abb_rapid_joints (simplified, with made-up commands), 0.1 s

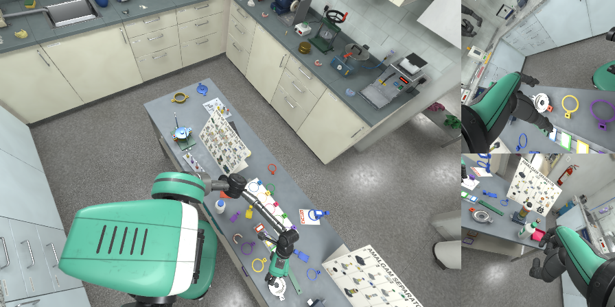R joints 32 79 -7 103 89 -78 -7, 466 -400 321, 0 0 -100, 92 39 0, 15, tips 17 26 106, 17 68 108, 6 44 74, -10 40 66, -22 39 60. L joints 52 21 -47 94 76 -85 -49, 449 -20 169, 9 -2 -100, 19 98 0, 96, tips 15 10 124, 24 -102 126, 7 -103 125, -10 -41 66, -21 -40 59. Torso joints 333. Base. Camera 161 -28 1214, 5 46 -88, 99 9 10
T_ROB_R: MoveAbsJ [32.1,78.6,-6.8,103.2,89.4,-77.7,-6.6], v10, fine, tool0;
T_ROB_R: g_MoveTo 15.1;
T_ROB_R: Set_thumb [16.7,25.8,106.0];
T_ROB_R: Set_index [17.0,68.3,108.1];
T_ROB_R: Set_middle [6.3,43.5,74.3];
T_ROB_R: Set_ring [-9.9,40.4,66.0];
T_ROB_R: Set_little [-21.6,39.2,59.8];
T_ROB_L: MoveAbsJ [51.9,21.1,-46.7,94.1,76.0,-84.8,-48.5], v10, fine, tool0;
T_ROB_L: g_MoveTo 96.0;
T_ROB_L: Set_thumb [14.9,10.3,123.6];
T_ROB_L: Set_index [23.7,-101.9,125.6];
T_ROB_L: Set_middle [6.6,-103.4,125.2];
T_ROB_L: Set_ring [-9.6,-40.6,65.6];
T_ROB_L: Set_little [-21.1,-39.6,59.1];
Set_torso [332.5];
Set_base [0.0,0.0,0.0];

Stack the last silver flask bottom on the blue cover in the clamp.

T_ROB_R: MoveAbsJ [32.2,78.6,-6.9,103.1,89.3,-77.8,-6.6], v10, fine, tool0;
T_ROB_R: g_MoveTo 15.6;
T_ROB_R: Set_index [16.9,68.2,108.1];
T_ROB_R: Set_middle [6.3,43.6,74.5];
T_ROB_R: Set_ring [-10.0,40.3,65.2];
T_ROB_R: Set_little [-21.4,39.2,59.9];
T_ROB_L: MoveAbsJ [52.4,17.8,-48.5,88.5,73.6,-81.8,-50.8], v300, fine, tool0;
T_ROB_L: g_MoveTo 95.9;
T_ROB_L: Set_thumb [14.5,10.3,123.7];
T_ROB_L: Set_index [24.0,-103.5,125.5];
T_ROB_L: Set_middle [6.6,-103.3,125.2];
T_ROB_L: Set_ring [-9.6,-40.1,65.2];
T_ROB_L: Set_little [-21.3,-39.5,58.7];
